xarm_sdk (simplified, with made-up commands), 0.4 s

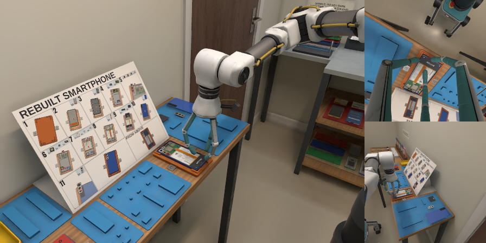R 461 -113 42, 2 4 -100, 5 100 4, 38, tips 0 -26 199, 22 13 200, -22 13 200. Base. Camera 149 524 612, 44 -72 -54, -85 -53 1
arm.set_servo_cartesian([461.4, -113.4, 41.9, 177.8, 0.8, 177.3])
arm.set_gripper_position(186)
arm.move_thumb(0.0, -25.6, 199.5)
arm.move_index(21.9, 12.6, 199.8)
arm.move_middle(-22.3, 12.6, 199.8)
base.move(0.0, 0.0, 0.0)

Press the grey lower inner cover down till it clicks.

arm.set_servo_cartesian([461.5, -98.4, 37.6, 178.0, 0.3, 177.0])
arm.set_gripper_position(115)
arm.move_thumb(0.0, -20.1, 199.5)
arm.move_index(16.4, 9.7, 199.8)
arm.move_middle(-16.8, 10.1, 199.8)
base.move(-0.1, -0.1, 0.0)
